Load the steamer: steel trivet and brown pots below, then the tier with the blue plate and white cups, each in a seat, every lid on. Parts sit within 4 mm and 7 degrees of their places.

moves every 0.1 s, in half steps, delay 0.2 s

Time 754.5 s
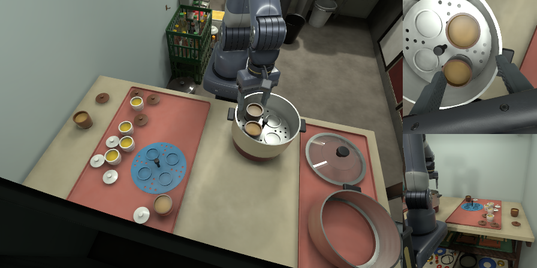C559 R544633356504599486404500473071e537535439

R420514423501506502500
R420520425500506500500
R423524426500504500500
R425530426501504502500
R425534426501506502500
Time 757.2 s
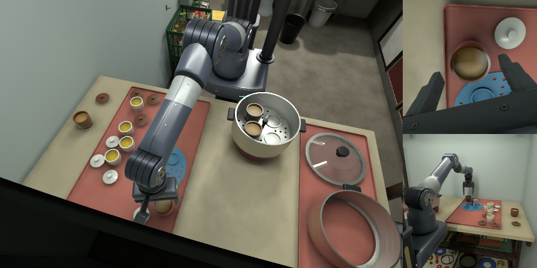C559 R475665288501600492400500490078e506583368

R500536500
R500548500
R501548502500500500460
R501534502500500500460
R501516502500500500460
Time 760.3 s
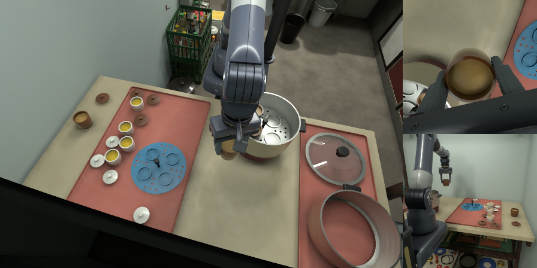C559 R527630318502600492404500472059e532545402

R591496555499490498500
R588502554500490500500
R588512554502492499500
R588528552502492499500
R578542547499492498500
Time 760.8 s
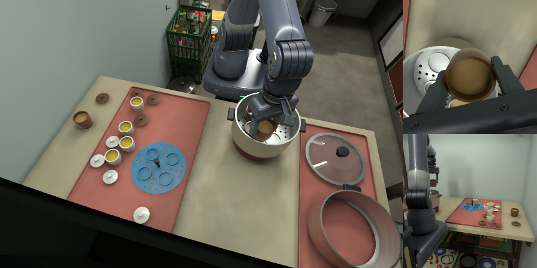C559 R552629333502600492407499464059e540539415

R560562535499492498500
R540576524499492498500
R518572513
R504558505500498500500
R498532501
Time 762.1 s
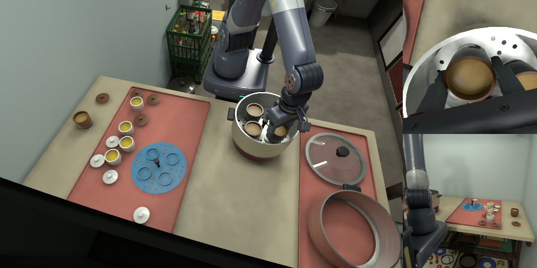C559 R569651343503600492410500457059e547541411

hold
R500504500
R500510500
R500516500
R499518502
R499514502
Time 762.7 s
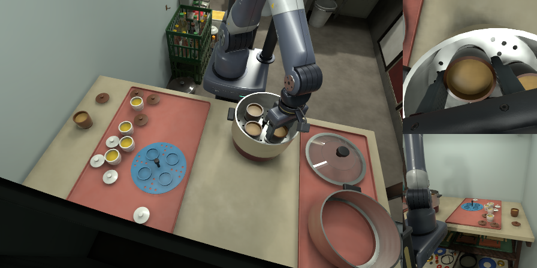C559 R569652342503600492410500457059e547541411

R498508501500500500512
hold
hold
hold
hold
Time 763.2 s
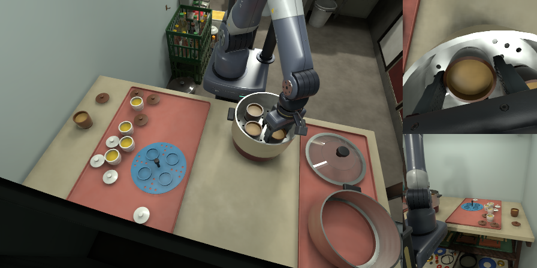C559 R569656342503600492410500457069e548542408

hold
R499470502
R498442501
R490432501498502501500
R476438505500504500500
R445450511500508500500
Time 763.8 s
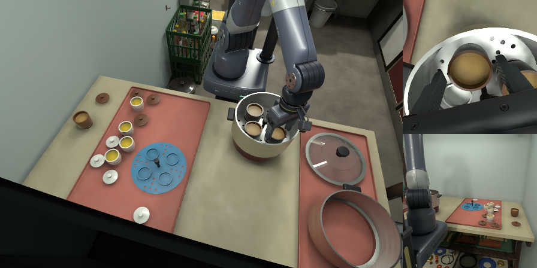C559 R569648342503600492410500457071e546541412

R417466515500510500500
R399478518500512500500
R393486518500512500500
R391494520500510500500
R388498522500512500500
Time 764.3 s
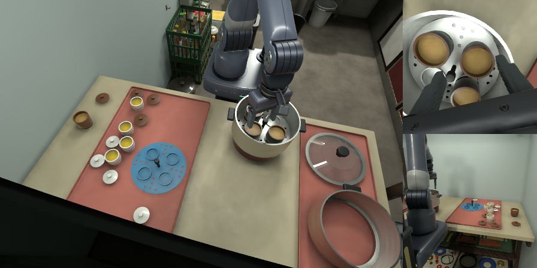C559 R550637345503600492406500465071e540537423

R387502520501512502500
R389502519501512502500
R391504518501512502500
R389506519500512500507
R391508518500512500500
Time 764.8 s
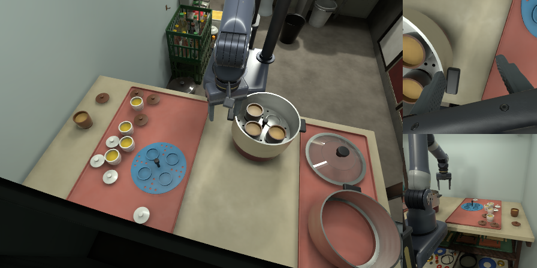C559 R520637351502600491403500475071e534536427

R389510519501512502500
R391512518501512502500
R391512518501512502500
R391512518501510502500
R390514517501510502500
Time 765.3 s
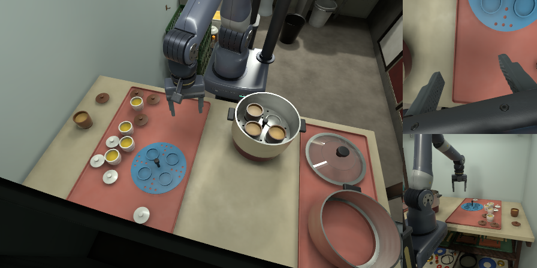C559 R490640355502600491401500486078e527538424

R390516517500512500500
R389516519500512500500
R389516519501512502500
R389518519501512502500
R391518518501512502500
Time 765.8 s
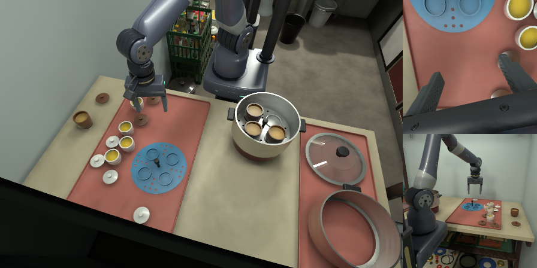C559 R460644360501600491400501497078e513542418

R391518518501512502500
R393520518501512502500
R393522518500512500500
R393524518498512501500
R395524519499512502500
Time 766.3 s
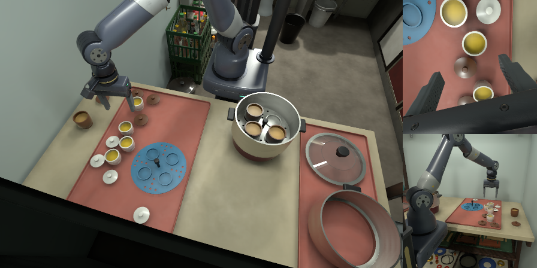C559 R430649365500600492400500508078e495551413

R393526520501512502500
R395528517500512500500
R399532516500512500500
R403536517501512502500
R425538513501508502500
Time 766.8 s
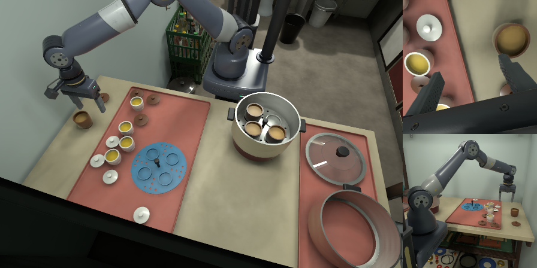C559 R401656370499600491402501519078e475567411

R453536509499506502500
R476522505
hold
R502498499
hold
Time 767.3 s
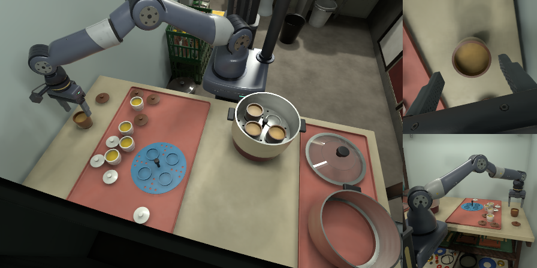C559 R386665372498600491403500525078e462585410

hold
hold
R504498501
hold
R504498501
hold
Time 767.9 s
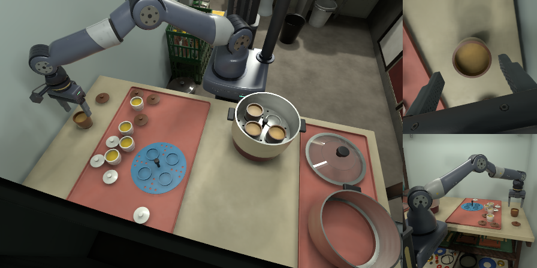C559 R387665372498600491403500525078e463584410

hold
hold
R497506497
R492514494
R493528496
R498536499
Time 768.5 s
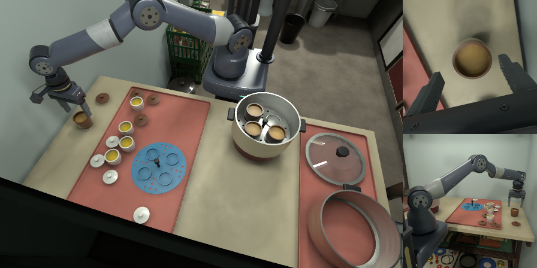C559 R386666372498600491403500525078e463585410

R502544501
R502540501500500500460
R501526502500500500460
R501512502500500500460
R502500501498500501460
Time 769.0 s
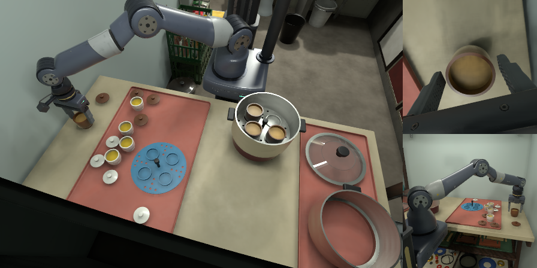C559 R385676371498600492403501525070e460590409

R502500499500500500490
R502500499500500500490
R502500499500500500490
hold
hold
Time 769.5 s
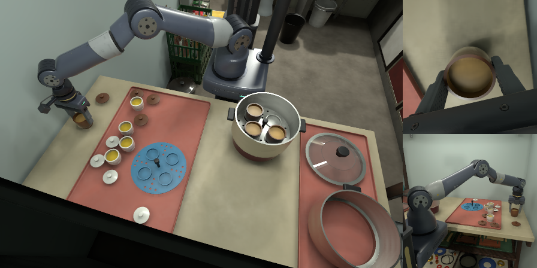C559 R385677371498600491403500525059e460591409

hold
R502472501
R502444501
R502414501
R507406502
R521414500500502500500
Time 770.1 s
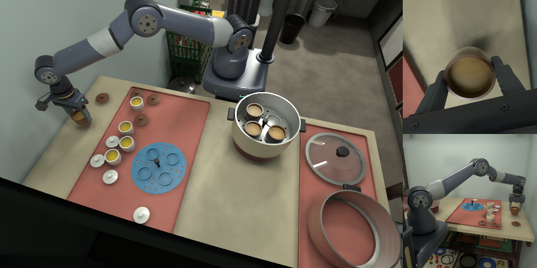C559 R385671371498600491403500525059e461589409

R541432499500506500500
R570444497500508500500
R591448497500508500500
R599456497500508500500
R603462496500508500500
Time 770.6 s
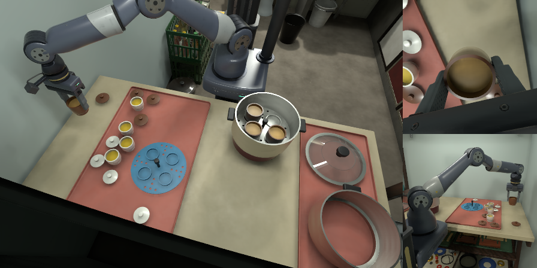C559 R394652371498600491404500529059e470573411

R603468496502508499500
R603470496501508498500
R607472497499510498500
R605474497500510500500
R607476495500508500500
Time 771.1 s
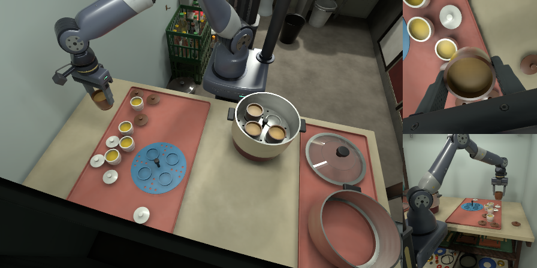C559 R419643370497600492406500535059e491553415

R607478495500508500500
R605478495499508498500
R607480495499508498500
R607482495500508500500
R603484496500508500500
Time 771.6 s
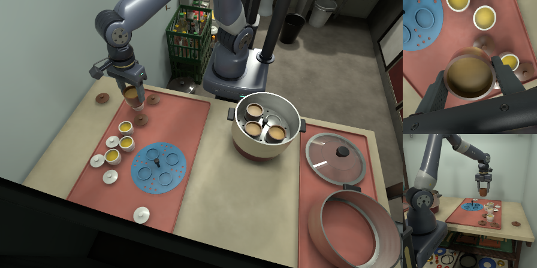C559 R450636369496600492410500544059e511541421

R605484495499510498500
R605484495499510498500
R605486495500508500500
R605488495500508500500
R606488493499508498500
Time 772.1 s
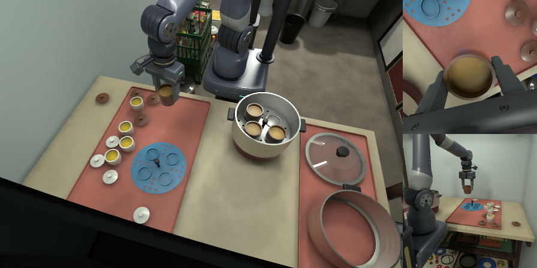C559 R479632367496600492414500551059e528536431

R604488493499508498500
R604490493499508498500
R607492495499508498500
R608494492499510498500
R606496493499510498500
